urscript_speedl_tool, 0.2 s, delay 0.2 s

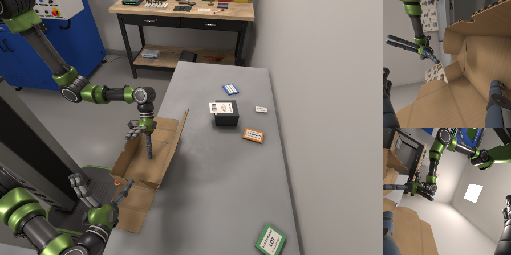R -266 562 289, -8 -33 94, -50 -80 -32, 126, tips 0 -102 128, 12 101 129, -12 101 129. L -203 653 448, -8 24 -97, 19 96 22, 126, tips 0 90 138, 12 -101 129, -12 -101 129. Base. Camera 753, 0 75 66, 100 0 0

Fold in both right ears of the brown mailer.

speedl(in_tool([-0.073, -0.089, 0.004, -0.34, -0.36, 0.09]), a=5) # right
rq_move(0) # right
set_thumb([0.000, 0.000, 0.000]) # right
set_index([0.000, 0.000, 0.000]) # right
set_middle([0.000, 0.000, 0.000]) # right
speedl(in_tool([0.000, 0.000, 0.000, 0.00, 0.00, 0.00]), a=5) # left
rq_move(0) # left
set_thumb([0.000, 0.000, 0.000]) # left
set_index([0.000, 0.000, 0.000]) # left
set_middle([0.000, 0.000, 0.000]) # left
set_base([0.000, 0.000, 0.00])
